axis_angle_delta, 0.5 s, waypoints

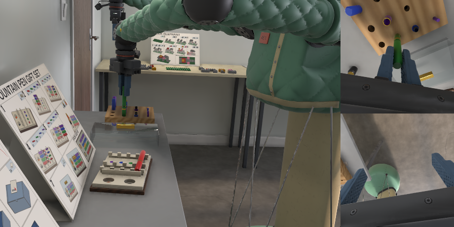R 551 -633 305, 0 0 -100, -34 -94 0, 110. L 652 -182 139, 0 0 -100, -48 87 0, 14. Camera 1089 1123 422, -42 -87 -25, -91 42 5

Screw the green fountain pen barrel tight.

right position: 0.0 0.0 0.0
left position: -0.1 0.0 -0.6; rotation: 0.00 0.00 -1.00 61.7; gripper: 0.0
